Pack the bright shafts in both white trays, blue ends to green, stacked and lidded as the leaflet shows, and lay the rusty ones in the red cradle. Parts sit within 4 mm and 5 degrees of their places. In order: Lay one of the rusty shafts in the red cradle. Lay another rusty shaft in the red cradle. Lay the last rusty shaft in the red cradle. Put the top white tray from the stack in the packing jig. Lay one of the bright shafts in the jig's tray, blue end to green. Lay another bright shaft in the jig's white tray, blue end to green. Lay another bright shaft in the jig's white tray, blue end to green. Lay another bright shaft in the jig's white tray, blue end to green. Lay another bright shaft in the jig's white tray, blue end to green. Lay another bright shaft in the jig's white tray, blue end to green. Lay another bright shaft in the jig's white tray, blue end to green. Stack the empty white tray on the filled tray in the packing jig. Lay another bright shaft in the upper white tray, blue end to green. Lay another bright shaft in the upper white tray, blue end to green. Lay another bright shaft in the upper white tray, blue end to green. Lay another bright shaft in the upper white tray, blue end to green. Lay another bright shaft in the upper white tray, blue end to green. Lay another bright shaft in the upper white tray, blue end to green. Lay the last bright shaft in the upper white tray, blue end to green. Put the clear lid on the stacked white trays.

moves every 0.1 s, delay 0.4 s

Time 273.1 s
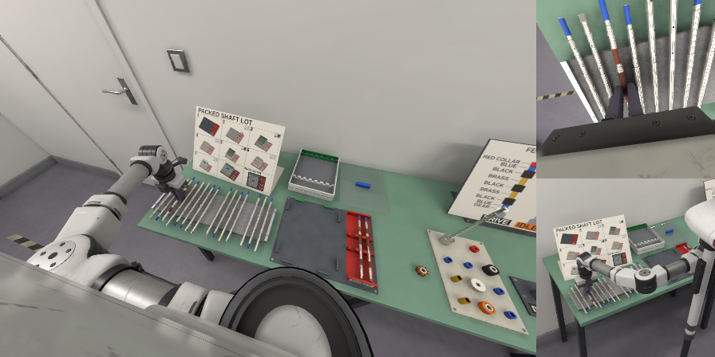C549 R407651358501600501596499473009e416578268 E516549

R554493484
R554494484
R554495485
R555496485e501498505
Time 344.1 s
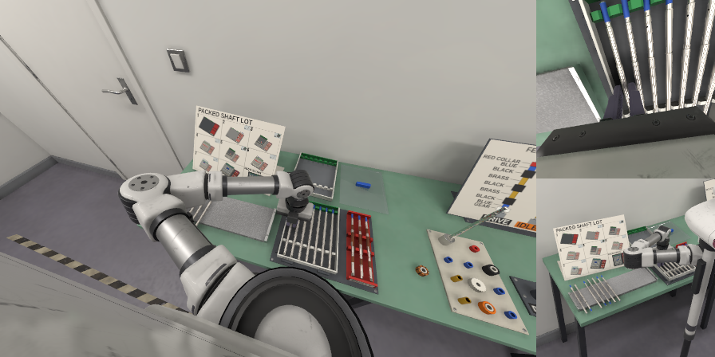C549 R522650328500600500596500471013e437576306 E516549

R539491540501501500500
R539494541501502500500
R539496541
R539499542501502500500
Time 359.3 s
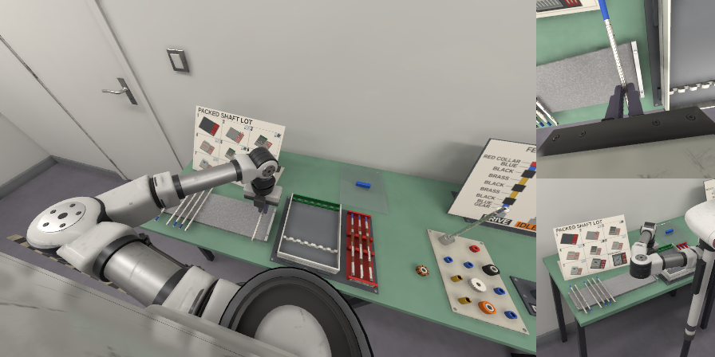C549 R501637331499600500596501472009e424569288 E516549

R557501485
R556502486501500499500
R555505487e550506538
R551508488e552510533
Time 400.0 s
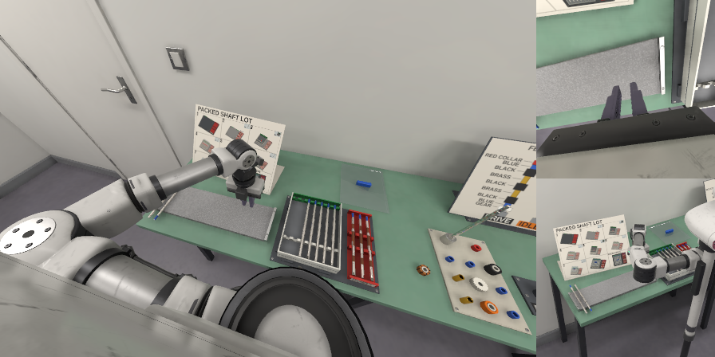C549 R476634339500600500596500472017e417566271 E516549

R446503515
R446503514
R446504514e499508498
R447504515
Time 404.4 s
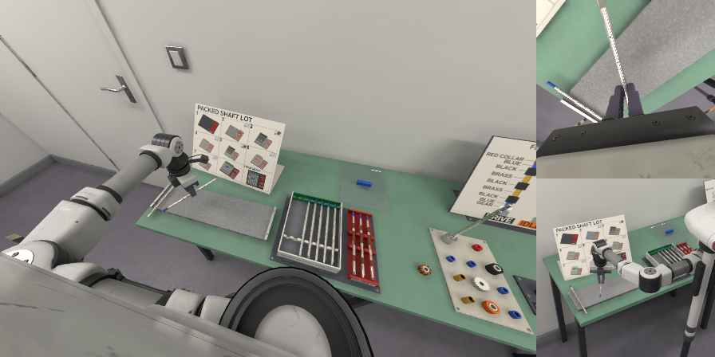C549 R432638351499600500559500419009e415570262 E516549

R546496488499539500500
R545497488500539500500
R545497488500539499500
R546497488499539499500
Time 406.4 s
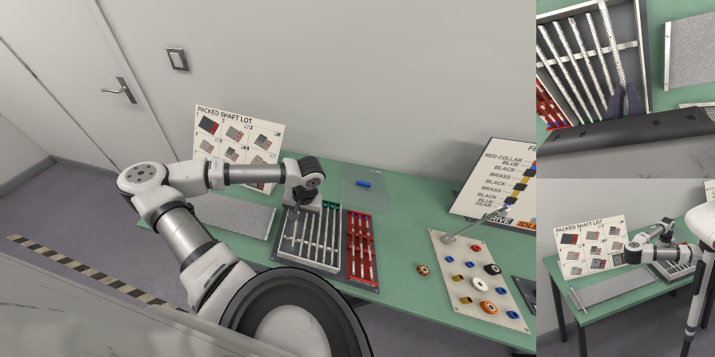C549 R526640325500600500404500528009e438573308 E516549

R500511499
R499515499
R499514500
R500511500
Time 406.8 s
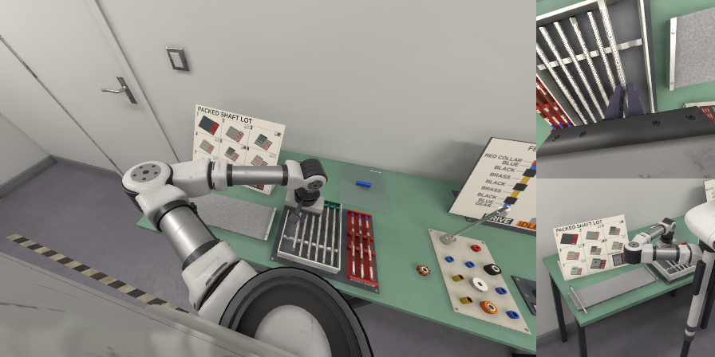C549 R527641325500600500404500528009e438574308 E516549

R500508500500500500510
R500504500500500500505
hold
hold
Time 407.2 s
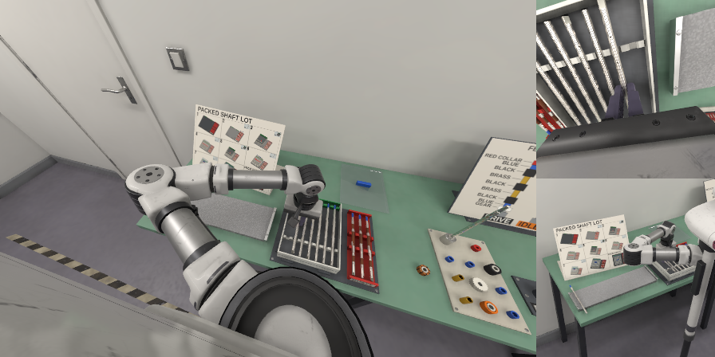C549 R527647325500600500404500528009e439576308 E516549

hold
hold
hold
hold
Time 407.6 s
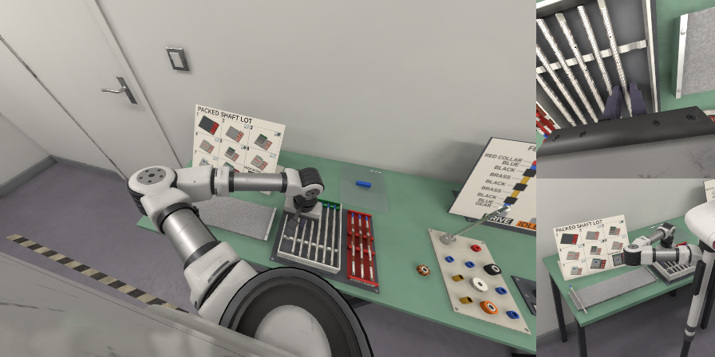C549 R527648325500600500404500528014e439577308 E516549

R498489500
R494478502500499500500
R478474506500492500500
R461478510500484500500e472490465
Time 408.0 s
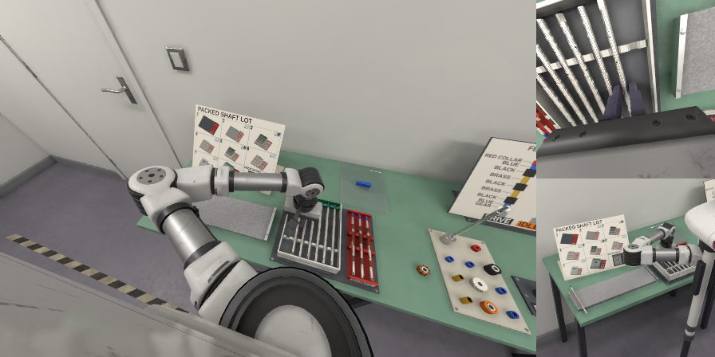C549 R527648325500600500404500528014e439577308 E516549

R449484514500476500500
R445489515499471500500
R444493516499467500500
R444496515500464501500
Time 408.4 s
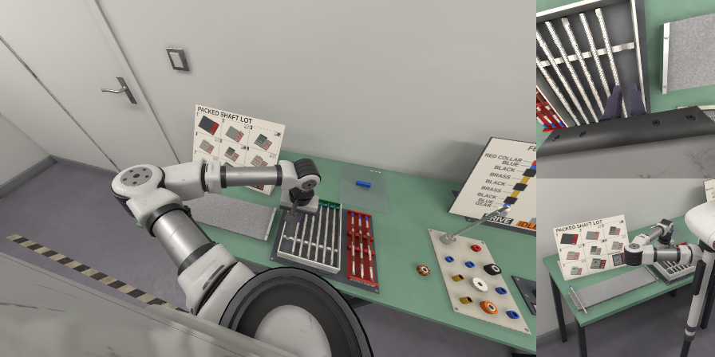C549 R518638327500600500402500517014e432571300 E516549

R445497515500462501500
R446497515500461501500
R448498514500460500500e490502471
R450499514500460501500
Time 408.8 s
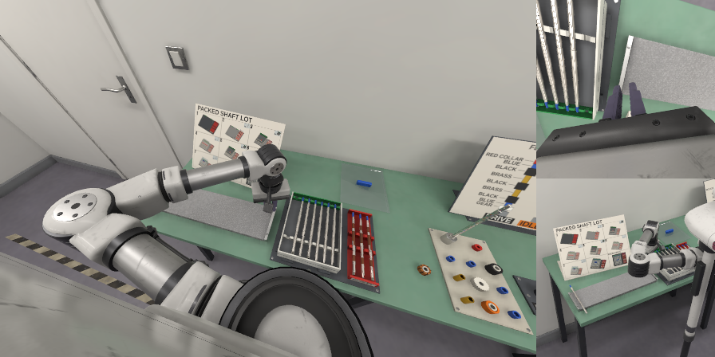C549 R495634334500600500404500472014e421568282 E516549

R451500514500460501500
R451501514500460501500
R451501513501460501500
R452501513501460501500
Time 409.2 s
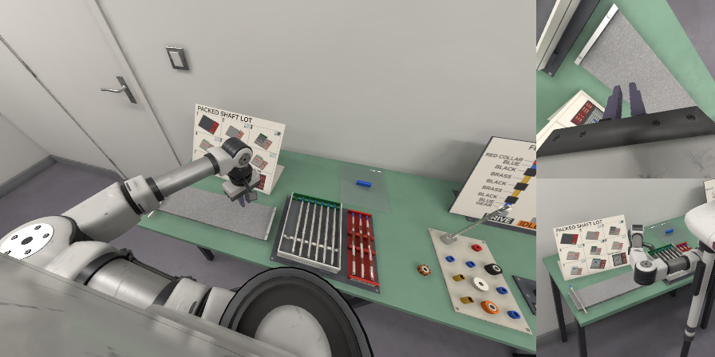C549 R474634340501600499434500425014e417569270 E516549

R452501513501460501500
R451502514500461500500
R449503514500461500500
R449504514500460501500
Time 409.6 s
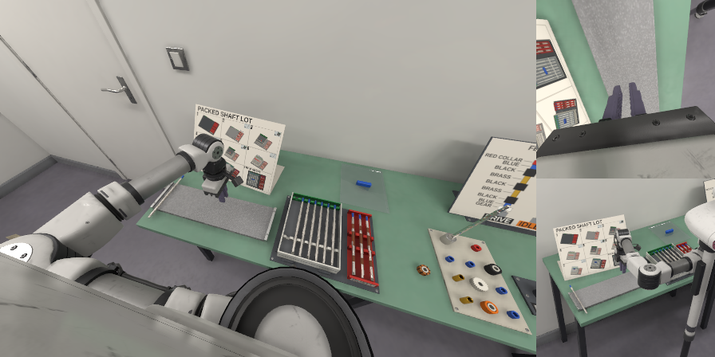C549 R453635345500600500486500401014e416568264 E516549

R447504515501460501500
R446505516501461501500
R444506515501463501500
R445508515500466501500
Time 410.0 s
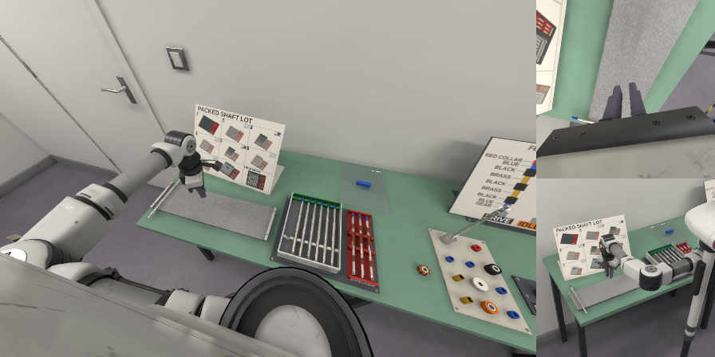C549 R433636351501600499542499409014e415569263 E516549

R446510515500470501500
R450512515500474501500
R461514511501481501500
R474514508501488501500
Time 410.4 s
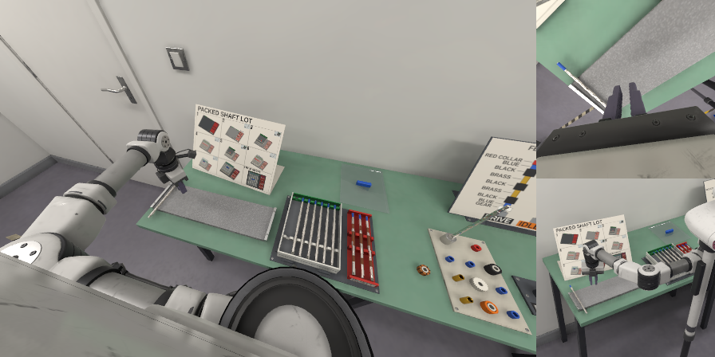C549 R410638357500600500582499443014e416571267 E516549

R488509504500494501500
R497504502
hold
hold
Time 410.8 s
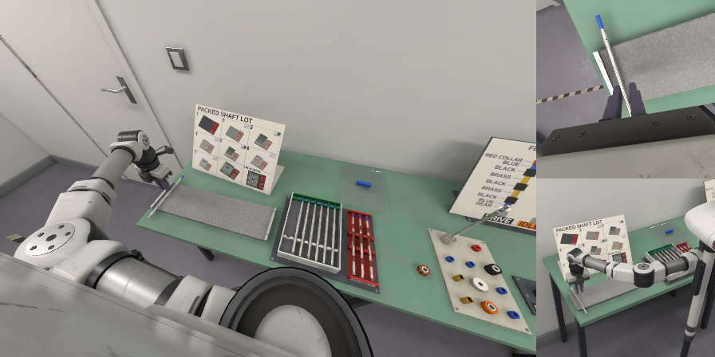C549 R393644361500600500595500470014e418575275 E516549

R500507500
R500514501500501500500
R500520500
R500519500
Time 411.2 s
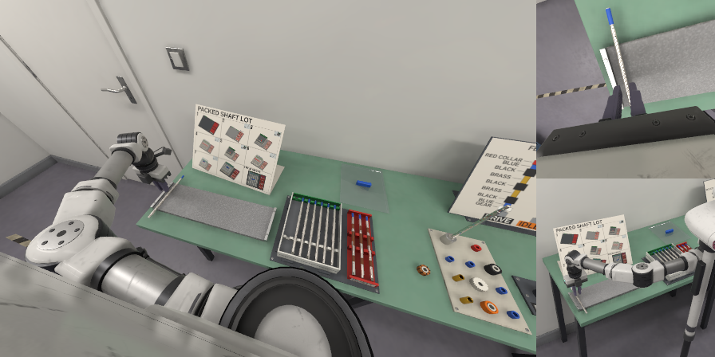C549 R392645362500600499596500472014e419575276 E516549

R500516500
R500509500
R500504500
hold
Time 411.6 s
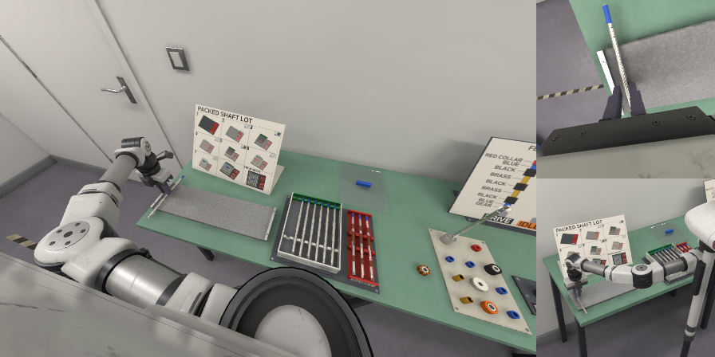C549 R392652362500600499596500471014e419579277 E516549

R500501500501500500486
hold
R500500500500500500500
hold
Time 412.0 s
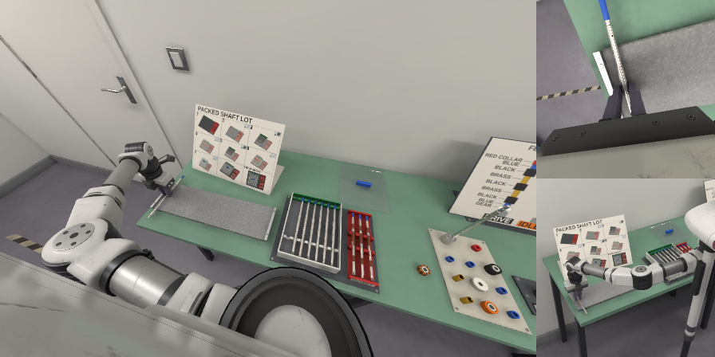C549 R392654362500600499596500471014e419580277 E516549

hold
hold
hold
hold
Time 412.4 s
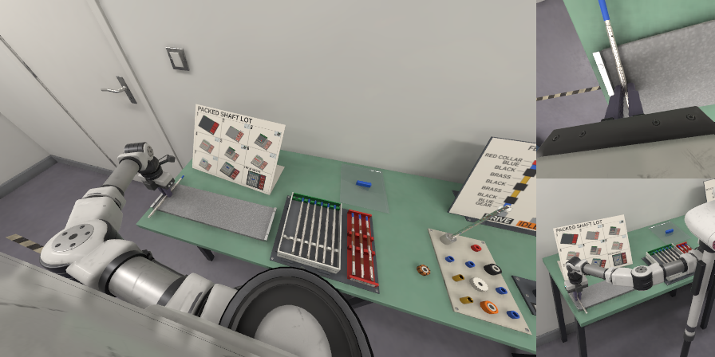C549 R392654362500600500596500471009e419580277 E516549

R502489499
R507478498
R521472494e494486485
R538475490e493489479
R549480487
R553484485
R555488485
